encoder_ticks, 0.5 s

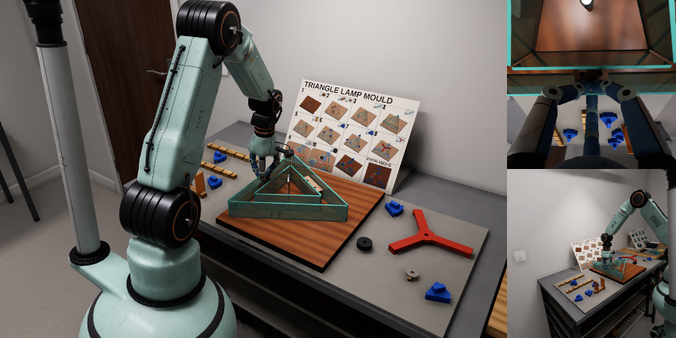R joints -10 24 111 5 38 -143, 442 100 86, 1 8 -100, -86 52 3, 5, tips 0 -9 146, 8 4 146, -11 7 147. Torso joints 291. Base. Camera -403 -551 756, 66 54 -52, 61 -79 -5
1933,2316,3309,2104,2478,424,5,0,-9,146,8,4,146,-11,7,147,291,0,0,2048

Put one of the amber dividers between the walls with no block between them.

1933,2316,3309,2104,2478,424,14,0,-14,146,13,7,146,-13,9,146,291,0,0,2048
